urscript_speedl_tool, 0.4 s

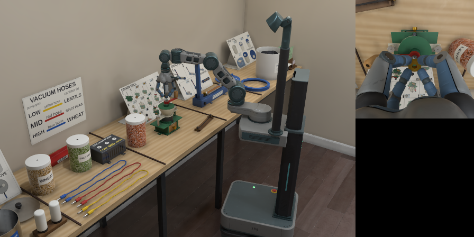R -90 1018 2384, 0 100 0, -99 0 -14, 25, tips 0 -22 157, 22 0 157, 0 22 157, -22 0 157. Base. Camera 1280, -1 45 89, 100 1 0

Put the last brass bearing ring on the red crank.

speedl(in_tool([0.001, 0.000, 0.022, 0.00, 0.00, 0.00]), a=5)
rq_move(239)
set_thumb([0.000, 0.000, 0.000])
set_index([0.000, 0.000, 0.000])
set_middle([0.000, 0.000, 0.000])
set_ring([0.000, 0.000, 0.000])
set_base([0.000, 0.000, 0.000])
